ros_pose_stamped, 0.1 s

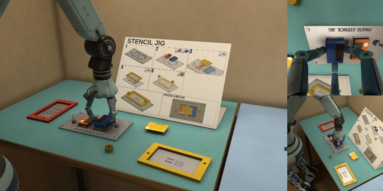R 357 151 36, 0 1 -100, -26 97 2, 49, tips 0 -33 146, 29 16 146, -28 15 146. Base. Camera 186 -675 457, 33 87 -38, 93 -36 -2
pose: {position: {x: 0.3574, y: 0.1511, z: 0.0362}, orientation: {x: 0.129, y: -0.992, z: -0.008, w: 0.001}}
gripper: {position: 0.0490}
thumb: {thumb_x: 0.0000, thumb_y: -0.0327, thumb_z: 0.1460}
index: {index_x: 0.0287, index_y: 0.0162, index_z: 0.1462}
middle: {middle_x: -0.0279, middle_y: 0.0153, middle_z: 0.1457}
base: {forward: 0.0000, left: 0.0000, turn_left: 0.000}

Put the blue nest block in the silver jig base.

pose: {position: {x: 0.3569, y: 0.1505, z: 0.0336}, orientation: {x: 0.129, y: -0.992, z: -0.005, w: 0.001}}
gripper: {position: 0.0344}
thumb: {thumb_x: 0.0000, thumb_y: -0.0216, thumb_z: 0.1426}
index: {index_x: 0.0130, index_y: 0.0074, index_z: 0.1408}
middle: {middle_x: -0.0136, middle_y: 0.0079, middle_z: 0.1406}
base: {forward: -0.0001, left: -0.0001, turn_left: 0.000}
